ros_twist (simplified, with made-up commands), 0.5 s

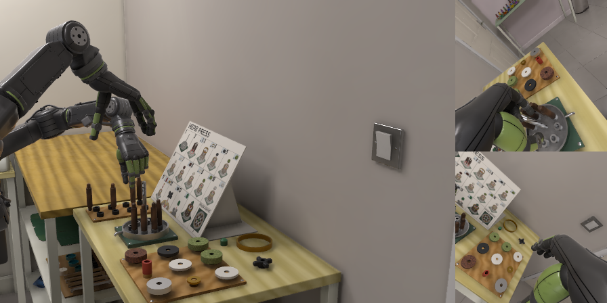R 322 -330 370, 0 0 -100, 100 0 0, 96, tips 15 -12 123, 21 106 124, 4 106 125, -13 107 122, -28 104 102. L 455 -7 149, 0 0 -100, 2 100 -1, 19, tips 15 -23 124, 15 -71 125, 7 -44 73, -10 -40 66, -22 -39 59. Base. Camera -76 -1425 614, 50 83 -24, 86 -52 0

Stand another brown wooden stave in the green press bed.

right_twist: {linear: {x: 0.000, y: 0.000, z: 0.000}, angular: {x: 0.00, y: 0.00, z: 0.00}}
right_gripper: {position: 0.096}
right_thumb: {thumb_x: 0.000, thumb_y: 0.000, thumb_z: 0.000}
right_index: {index_x: 0.000, index_y: 0.000, index_z: 0.000}
right_middle: {middle_x: 0.000, middle_y: 0.000, middle_z: 0.000}
right_ring: {ring_x: 0.000, ring_y: 0.000, ring_z: 0.000}
right_little: {little_x: 0.000, little_y: 0.000, little_z: 0.000}
left_twist: {linear: {x: 0.016, y: 0.159, z: -0.022}, angular: {x: 0.01, y: -0.01, z: 0.74}}
left_gripper: {position: 0.020}
left_thumb: {thumb_x: 0.000, thumb_y: 0.000, thumb_z: 0.000}
left_index: {index_x: 0.000, index_y: 0.000, index_z: 0.000}
left_middle: {middle_x: 0.000, middle_y: 0.000, middle_z: 0.002}
left_ring: {ring_x: 0.000, ring_y: 0.000, ring_z: 0.000}
left_little: {little_x: 0.001, little_y: 0.000, little_z: 0.002}
cmd_vel: {linear: {x: 0.000, y: 0.000}, angular: {z: 0.000}}
